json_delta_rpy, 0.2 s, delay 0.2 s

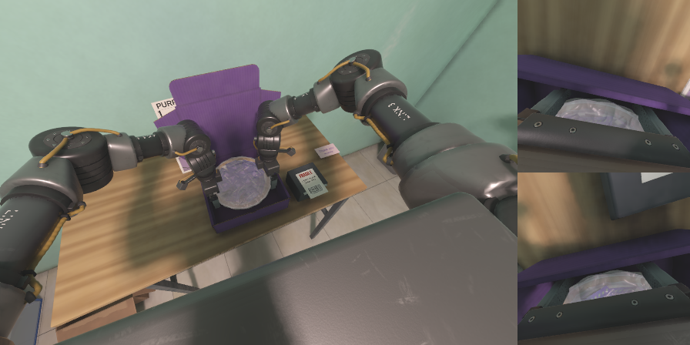R 520 -198 49, 0 -1 -100, -100 -3 0, 110. L 512 27 49, -1 1 -100, 100 5 0, 110. Base. Camera 119 -24 717, 52 -18 -83, -33 -95 0

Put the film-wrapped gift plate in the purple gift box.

{"right": {"position": {"x": -0.3, "y": 0.1, "z": -7.6}, "rotation": {"roll": -0.1, "pitch": 0.2, "yaw": -0.1}}, "left": {"position": {"x": -0.2, "y": 0.1, "z": -7.9}}}
